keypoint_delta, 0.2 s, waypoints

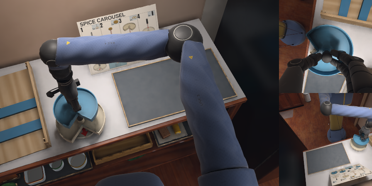R -289 1118 612, 0 100 0, -47 0 88, 23, tips 0 -21 177, 15 24 178, -15 25 178. Base. Camera 1339, 0 86 51, 100 0 0

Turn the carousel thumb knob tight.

R500498500494500513506500487t500507497i500495498m500496498
